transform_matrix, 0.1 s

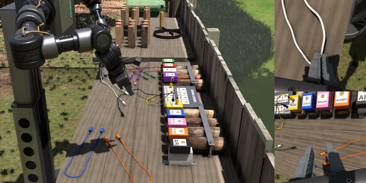R 476 -402 1144, 33 41 -85, 33 -89 -31, 27. L 218 403 874, 1 -31 -95, -100 -3 0, 2. Base. Camera 589 -1634 1701, -6 91 -42, 100 7 0
right matrix: 0.884 0.325 0.335 0.476 0.172 -0.894 0.414 -0.402 0.434 -0.308 -0.847 1.144; gripper: 0.027
left matrix: 0.028 -1.000 0.013 0.218 -0.951 -0.031 -0.308 0.403 0.308 -0.004 -0.951 0.874; gripper: 0.002
base: 0.000 0.000 0.000

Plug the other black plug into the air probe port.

right matrix: 0.884 0.325 0.335 0.477 0.172 -0.894 0.414 -0.402 0.434 -0.308 -0.847 1.144
left matrix: 0.029 -1.000 0.011 0.218 -0.953 -0.031 -0.300 0.401 0.300 -0.001 -0.954 0.871; gripper: 0.027
